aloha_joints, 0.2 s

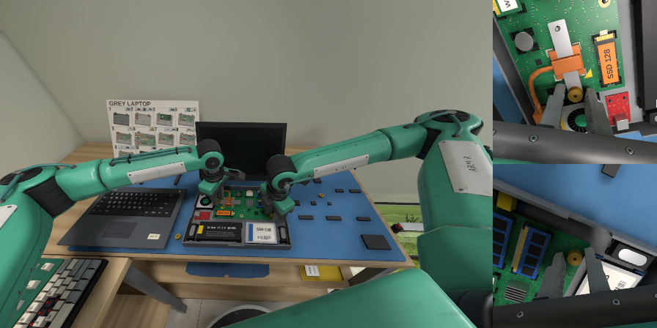R joints 98 47 -111 131 -96 75 -25, 420 -179 831, 1 0 -100, -95 -32 -1, 25. L joints 84 19 -90 102 84 -89 -46, 522 -2 840, 0 0 -100, -78 63 0, 25. Torso joints 542. Base. Camera 137 -20 1341, 73 -17 -66, -23 -97 0
[1.459, 0.338, -1.576, 1.780, 1.460, -1.548, -0.805, 0.23, 1.719, 0.824, -1.935, 2.289, -1.680, 1.313, -0.429, 0.22, 0.542, 0.000, 0.000, 0.000]

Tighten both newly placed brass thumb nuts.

[1.448, 0.340, -1.564, 1.782, 1.451, -1.556, -0.291, 0.23, 1.721, 0.820, -1.938, 2.287, -1.679, 1.312, -0.306, 0.00, 0.543, 0.000, 0.000, 0.000]
